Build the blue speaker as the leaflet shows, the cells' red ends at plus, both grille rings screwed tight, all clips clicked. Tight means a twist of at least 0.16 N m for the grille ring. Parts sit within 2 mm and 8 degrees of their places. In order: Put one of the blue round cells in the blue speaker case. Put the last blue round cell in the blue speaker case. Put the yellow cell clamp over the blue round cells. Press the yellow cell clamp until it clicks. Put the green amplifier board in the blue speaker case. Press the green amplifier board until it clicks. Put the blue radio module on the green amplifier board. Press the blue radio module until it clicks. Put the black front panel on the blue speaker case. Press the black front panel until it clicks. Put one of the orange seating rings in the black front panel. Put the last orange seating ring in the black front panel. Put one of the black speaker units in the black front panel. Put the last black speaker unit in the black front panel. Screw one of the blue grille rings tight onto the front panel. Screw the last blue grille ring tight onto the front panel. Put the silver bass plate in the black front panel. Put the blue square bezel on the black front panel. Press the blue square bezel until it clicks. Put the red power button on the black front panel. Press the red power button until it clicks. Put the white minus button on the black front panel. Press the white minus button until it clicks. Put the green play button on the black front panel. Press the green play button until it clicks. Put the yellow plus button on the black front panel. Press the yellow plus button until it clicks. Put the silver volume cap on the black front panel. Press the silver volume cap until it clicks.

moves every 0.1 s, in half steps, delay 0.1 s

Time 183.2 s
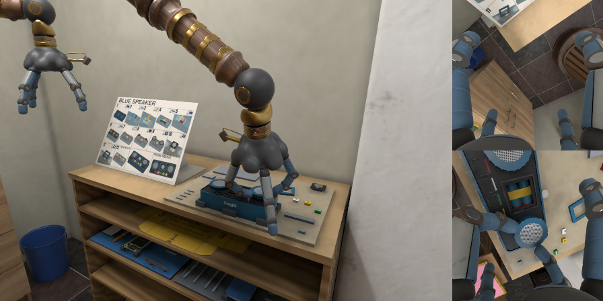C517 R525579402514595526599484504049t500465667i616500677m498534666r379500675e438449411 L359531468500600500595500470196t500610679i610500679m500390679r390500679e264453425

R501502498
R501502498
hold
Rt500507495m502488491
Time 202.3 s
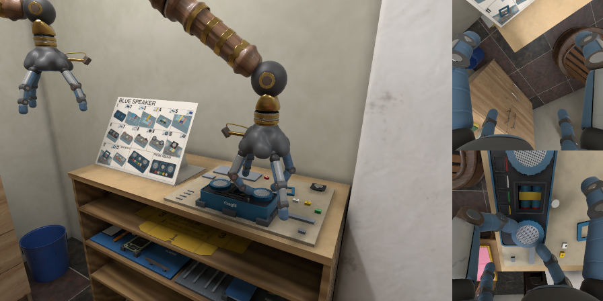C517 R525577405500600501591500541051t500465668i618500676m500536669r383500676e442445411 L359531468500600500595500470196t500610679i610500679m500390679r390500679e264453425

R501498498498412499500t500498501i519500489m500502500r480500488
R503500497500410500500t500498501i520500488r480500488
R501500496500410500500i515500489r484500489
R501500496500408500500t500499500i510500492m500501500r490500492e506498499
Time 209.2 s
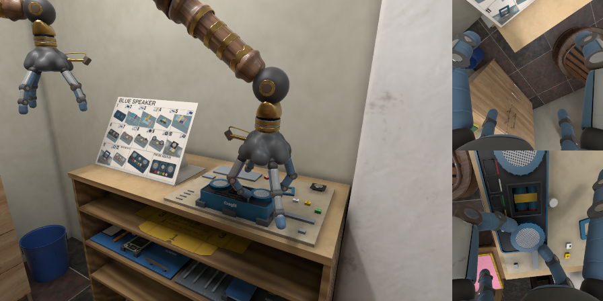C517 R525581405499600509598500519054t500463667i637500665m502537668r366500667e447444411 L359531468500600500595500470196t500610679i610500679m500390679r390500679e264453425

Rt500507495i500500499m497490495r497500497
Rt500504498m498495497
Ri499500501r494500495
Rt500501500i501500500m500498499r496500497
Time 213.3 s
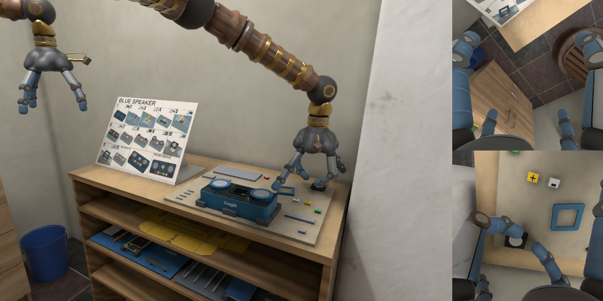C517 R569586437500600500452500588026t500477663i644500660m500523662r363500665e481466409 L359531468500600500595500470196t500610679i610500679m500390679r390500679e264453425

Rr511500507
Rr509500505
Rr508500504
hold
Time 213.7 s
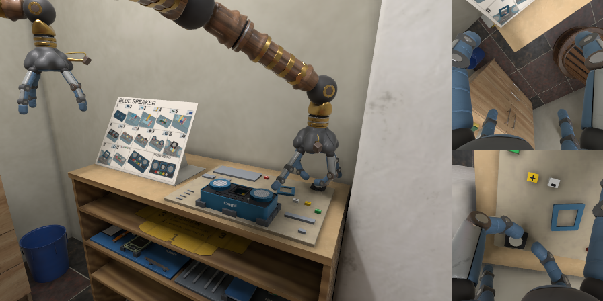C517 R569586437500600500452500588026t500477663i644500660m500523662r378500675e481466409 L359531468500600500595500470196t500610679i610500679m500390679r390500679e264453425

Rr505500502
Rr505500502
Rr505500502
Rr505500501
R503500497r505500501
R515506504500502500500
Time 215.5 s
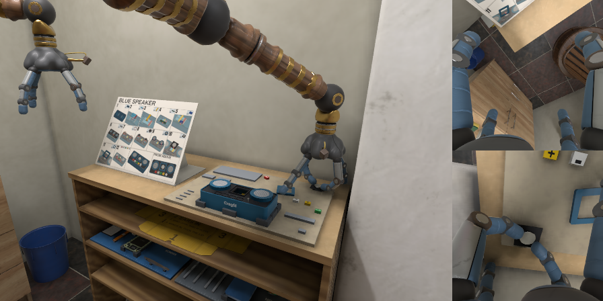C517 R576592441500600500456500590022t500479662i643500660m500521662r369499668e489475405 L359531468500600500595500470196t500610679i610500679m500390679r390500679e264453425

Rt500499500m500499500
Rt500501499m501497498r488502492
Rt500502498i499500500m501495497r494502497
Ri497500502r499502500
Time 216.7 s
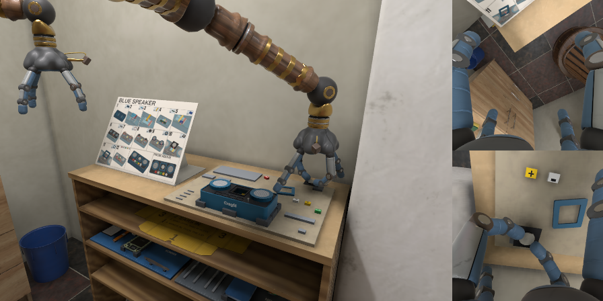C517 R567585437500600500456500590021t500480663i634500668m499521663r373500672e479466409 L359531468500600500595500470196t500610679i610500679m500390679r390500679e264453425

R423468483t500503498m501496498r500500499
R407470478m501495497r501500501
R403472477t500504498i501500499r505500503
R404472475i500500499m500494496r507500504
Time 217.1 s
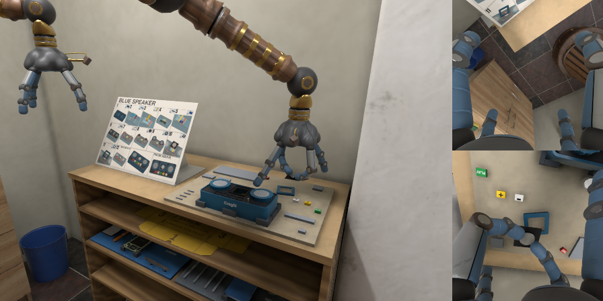C517 R548579433501600501456500590021t500480663i631500670m500521663r374500672e461454412 L359531468500600500595500470196t500610679i610500679m500390679r390500679e264453425

R404474475t500505497i499500500m500493495e423456499
R405476476t500505496m499492494r505500503
R413480477i503500498r505500502
R421486479i504500497m500492495e427492494
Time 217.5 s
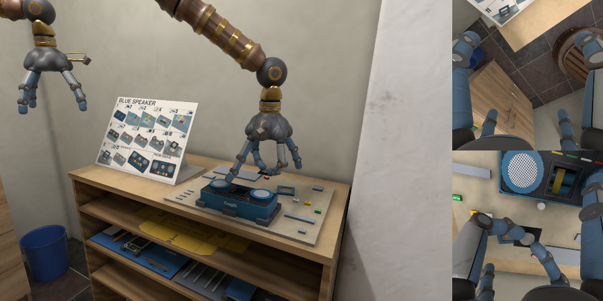C517 R529574429501600501456500590021t500480663i625500674m500521663r380500675e447445411 L359531468500600500595500470196t500610679i610500679m500390679r390500679e264453425

R447502485r503500501e440524500
R474516491e471534504
R491516495t500504497m500493496r501500501
Rt500503498i507500496m500496497r499500500
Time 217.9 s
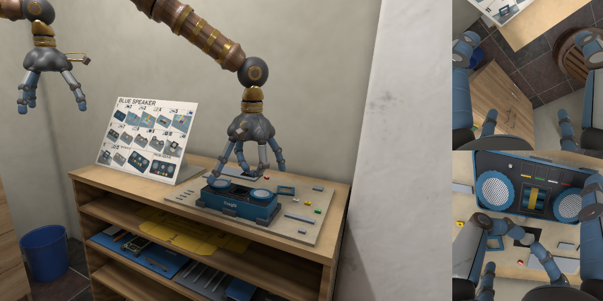C517 R519575426500600500456500590021t500480663i623500675m500521663r384500677e434447410 L359531468500600500595500470196t500610679i610500679m500390679r390500679e264453425

Ri509500494m500497498r495500498
Ri510500493r492500496
Rt500502499i509500494r492500495
Rr494500496
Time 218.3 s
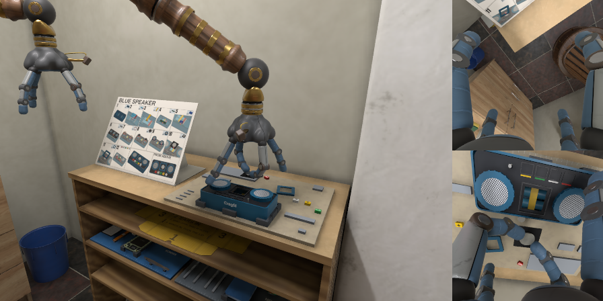C517 R519575426500600500456500590021t500480663i629500671m500521663r377500674e434447410 L359531468500600500595500470196t500610679i610500679m500390679r390500679e264453425

hold
R501500498i504500497m500496497r497500498
hold
hold
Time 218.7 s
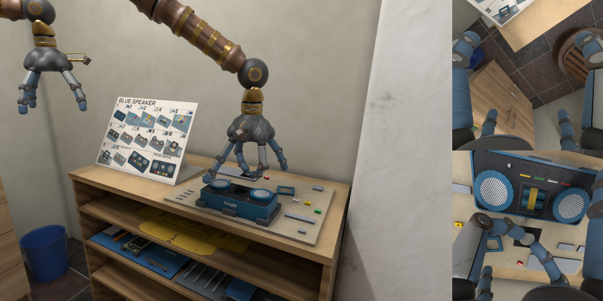C517 R519575426500600500456500590021t500480663i634500667m500521663r373500671e434447410 L359531468500600500595500470196t500610679i610500679m500390679r390500679e264453425

R491500482
R483504468
R477504458
R477504455500502500500
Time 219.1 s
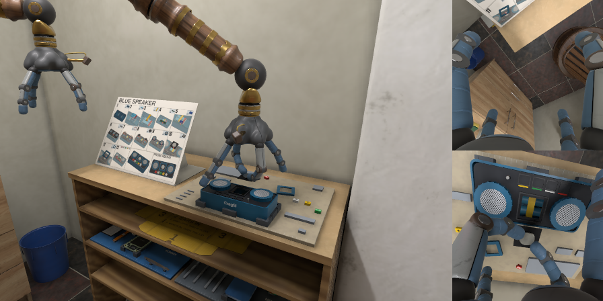C517 R515576421500600500456500590021t500480663i634500668m500521663r372500670e431445410 L359531468500600500595500470196t500610679i610500679m500390679r390500679e264453425

R479506457
R482510462
R490516474t500503498m500497499r499500500
R496520486
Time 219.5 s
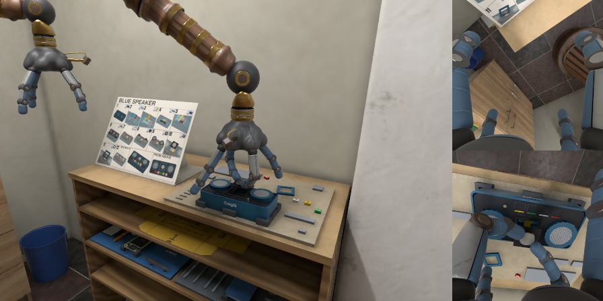C517 R511579413500600500457500590021t500480663i634500668m500521663r372500670e429445409 L359531468500600500595500470196t500610679i610500679m500390679r390500679e264453425

R499514494
hold
hold
hold
R500504497
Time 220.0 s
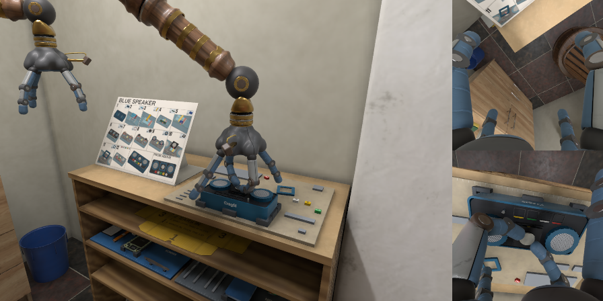C517 R511581413500600500457500590021t500480663i634500668m500521663r371500670e429446410 L359531468500600500595500470196t500610679i610500679m500390679r390500679e264453425

R501510498
R504508498
R506504499
R500500497
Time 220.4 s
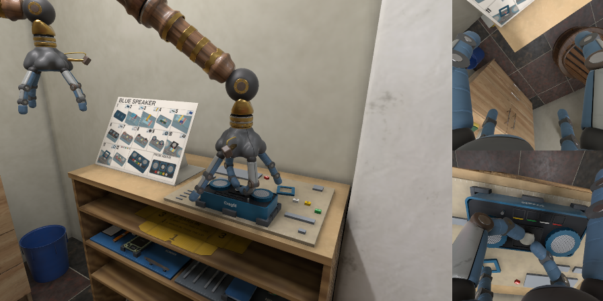C517 R511582413500600500457500590021t500480663i634500668m500521663r371500670e430447410 L359531468500600500595500470196t500610679i610500679m500390679r390500679e264453425

R494500495m498495497r501500501
R498500496i501500499m499496498r502500501
hold
R504500498m501496498
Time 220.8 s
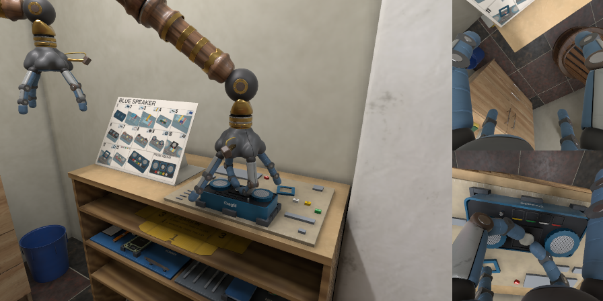C517 R511582413500600500457500590021t500480663i633500668m499521663r373500671e429447410 L359531468500600500595500470196t500610679i610500679m500390679r390500679e264453425

hold
Ri504500497r499500499
hold
hold
hold
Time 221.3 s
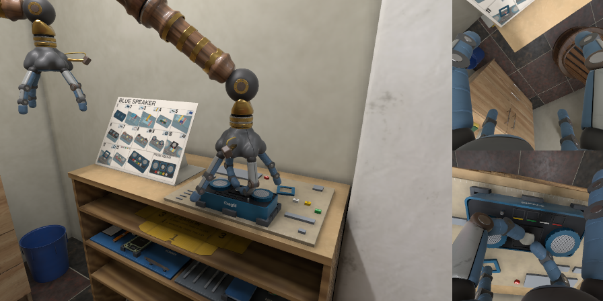C517 R511582413500600500457500590021t500480663i632500669m500521663r373500671e429447410 L359531468500600500595500470196t500610679i610500679m500390679r390500679e264453425

hold
R503502497
hold
hold
R501500496t500502499i502500499m500498499
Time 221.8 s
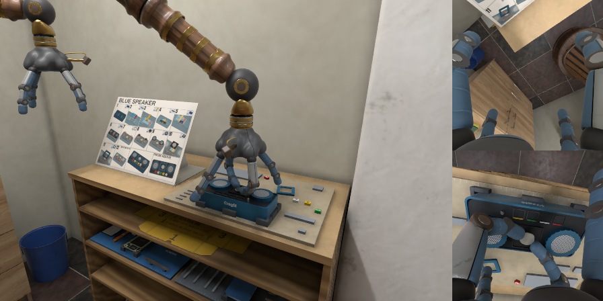C517 R511582413500600500457500590021t500480663i632500669m500521663r373500671e430447410 L359531468500600500595500470196t500610679i610500679m500390679r390500679e264453425

Rt500501500i501500500m500499500
R503498497t500499500m500501500
R503496497t500498500m500502500
R501494498t500497500m500503500
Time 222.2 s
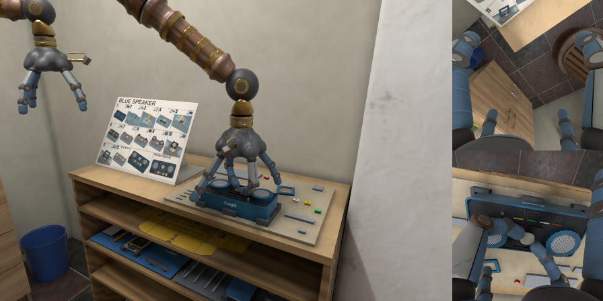C517 R511582413500600500457500590022t500480663i632500669m500521663r373500671e430447410 L359531468500600500595500470196t500610679i610500679m500390679r390500679e264453425

R500494497i506500496m500502500r492500495
R500496497i507500495r488500493
Ri507500495r488500492
Ri507500494r490500492
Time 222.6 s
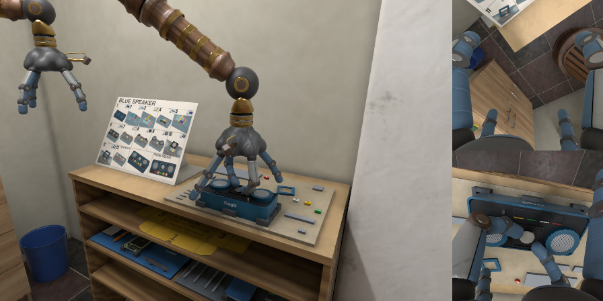C517 R511581413500600500457500590027t500477663i637500665m500523663r363500665e429446410 L359531468500600500595500470196t500610679i610500679m500390679r390500679e264453425

Ri506500495
R503496497t500498500i507500494m500502500r492500493
R507482501500502500500t500492500m500508500r492500493
R516472508500508500500t500488502m500513503r495500496
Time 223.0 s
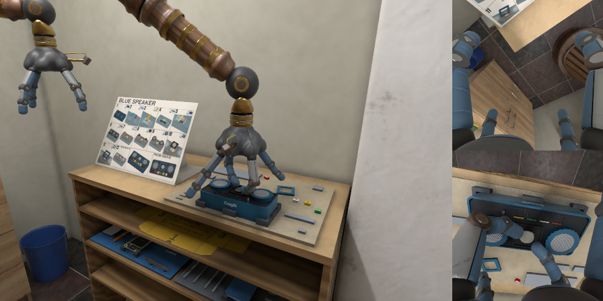C517 R511580413500600500457500590029t500476663i645500659m500524663r358500661e429445409 L359531468500600500595500470196t500610679i610500679m500390679r390500679e264453425

R539476522502522501500r497500497
R564486535502534501500t500494502r499500499
R579500542500542500500
R581512546500546500500
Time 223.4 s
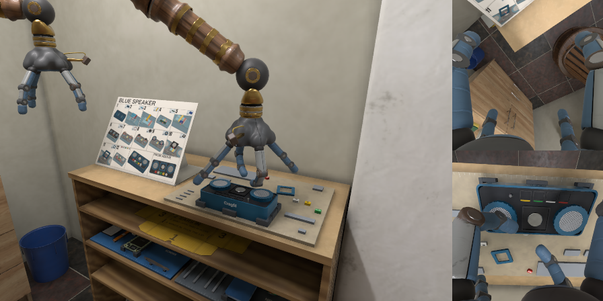C517 R522576420500600500476500597052t500464666i646500658m500536666r354500658e438448411 L359531468500600500595500470196t500610679i610500679m500390679r390500679e264453425

R581520546502544501500
R581522546503542500500
R578524544501540498500
R571526540501536498500
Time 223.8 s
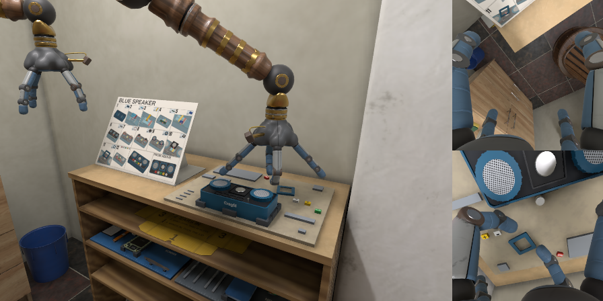C517 R540580431499600499510501599053t500464666i646500658m500536666r354500657e453459413 L359531468500600500595500470196t500610679i610500679m500390679r390500679e264453425

R550530528503524500500
R527532514503510500500
R512520505
R503506500
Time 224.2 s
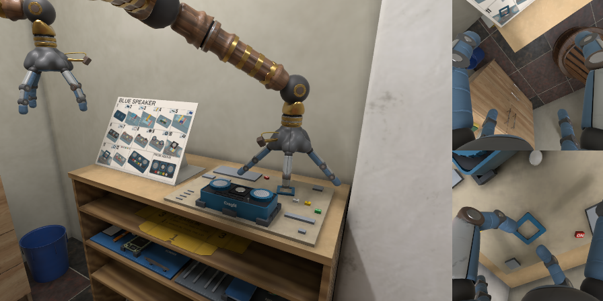C517 R549587436499600499525501597053t500464666i646500658m500536666r354500657e461467413 L359531468500600500595500470196t500610679i610500679m500390679r390500679e264453425

hold
hold
R500498497
hold
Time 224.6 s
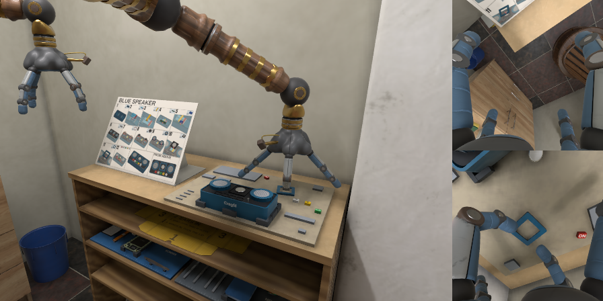C517 R549587436500600500525500597053t500464666i646500658m500536666r354500657e461467413 L359531468500600500595500470196t500610679i610500679m500390679r390500679e264453425

R501508498
R500522497
R501528496501502498500
R501524496
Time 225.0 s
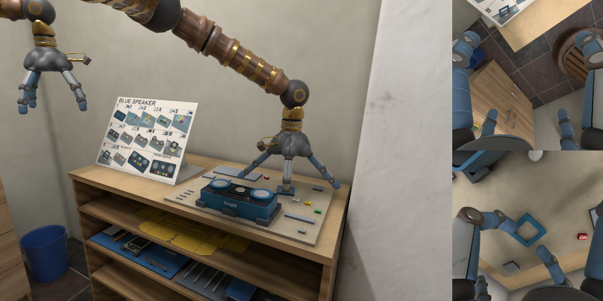C517 R549590436500600500525500597053t500464666i646500658m500536666r354500657e461468413 L359531468500600500595500470196t500610679i610500679m500390679r390500679e264453425

R500514497
hold
hold
Rt500507497m500495497
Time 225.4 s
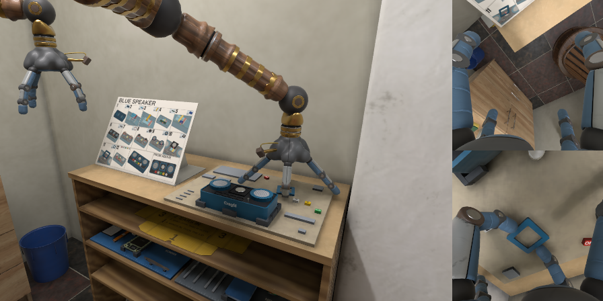C517 R549593436500600500526500597053t500464666i646500658m500536666r354500657e462470413 L359531468500600500595500470196t500610679i610500679m500390679r390500679e264453425

hold
Rt500501498m500499500
R501500498t500501498i499500501m500496499r502500502
Rt500502498i496500503m500494498r505500504
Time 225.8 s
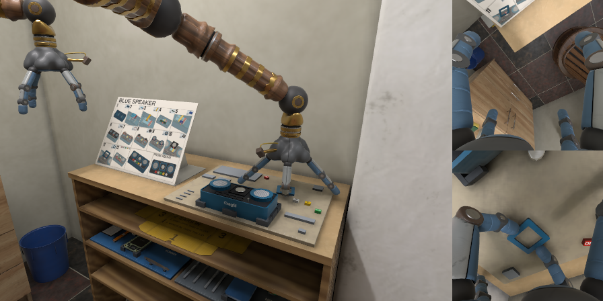C517 R549593436500600500526500597049t500466664i646500658m500535665r354500658e462470413 L359531468500600500595500470196t500610679i610500679m500390679r390500679e264453425

Ri494500505r506500506
R501494496i494500505r506500505
R499482494i492500506m500496498r508500506
R485468487500502500500i493500505r507500505
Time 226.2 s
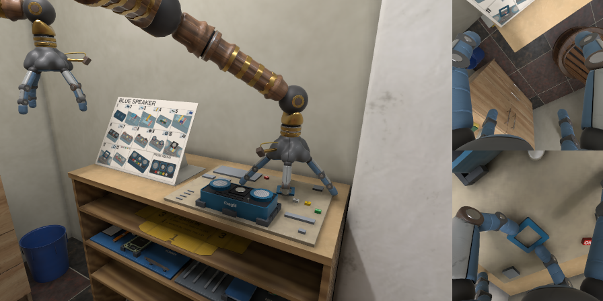C517 R549592436500600500526500597047t500467663i638500664m500533665r362500664e461469413 L359531468500600500595500470196t500610679i610500679m500390679r390500679e264453425

R463454472500506500500i494500504m500496498r507500505
R441452459499512502500t500504498i493500505m500495497r507500505
R423456449499516502500i492500505m500494497r508500505
R414462447500516500500i492500505m500493496r508500505
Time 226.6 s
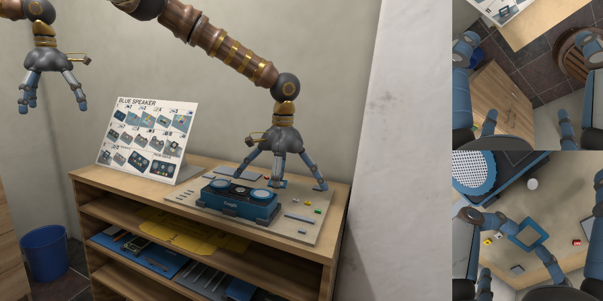C517 R537582428500600501534499594047t500467663i630500670m500533665r371500670e448458413 L359531468500600500595500470196t500610679i610500679m500390679r390500679e264453425

R412466446500518500500i493500504r506500504e427454491
R414474447499518502500i493500504r506500503e432458488
R418484448497516503500i494500503
R436498458497512503500
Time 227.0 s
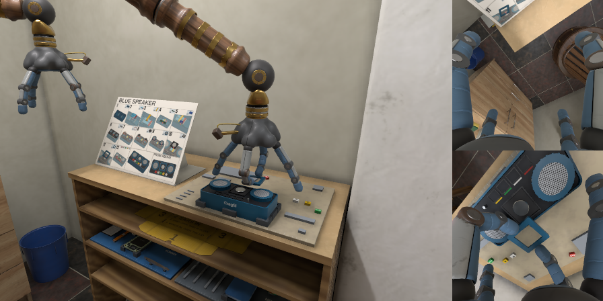C517 R517576417500600501546499589047t500467664i621500675m500533664r379500675e431447410 L359531468500600500595500470196t500610679i610500679m500390679r390500679e264453425

R462514474499508502500i496500502r504500502
R484520484
Ri496500501r504500502
R500502497
